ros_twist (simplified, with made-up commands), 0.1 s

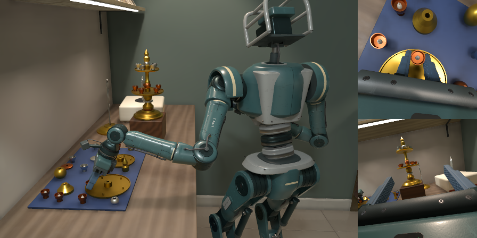R 305 74 212, 46 80 38, 87 -50 1, 110. L -22 759 33, 8 50 -86, 99 -15 0, 27. Base. Camera -1004 775 577, 90 -32 -31, -33 -94 0

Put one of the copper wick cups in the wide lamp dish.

right_twist: {linear: {x: 0.000, y: 0.000, z: 0.000}, angular: {x: 0.00, y: 0.00, z: 0.00}}
right_gripper: {position: 0.110}
left_twist: {linear: {x: 0.000, y: 0.000, z: 0.000}, angular: {x: 0.00, y: 0.00, z: 0.00}}
left_gripper: {position: 0.021}
cmd_vel: {linear: {x: 0.000, y: 0.000}, angular: {z: 0.00}}
